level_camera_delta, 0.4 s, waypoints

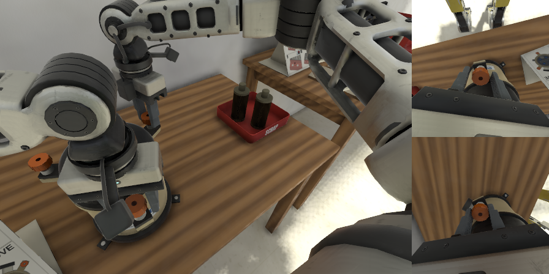R -139 311 380, 0 100 0, 79 0 -61, 35. L -113 310 152, 0 100 0, -98 0 -18, 48. Base. Camera 508, 0 70 71, 100 0 0

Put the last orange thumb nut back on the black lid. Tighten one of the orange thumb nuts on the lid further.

R500501501500606500465 L499499501500388500500 B500500500
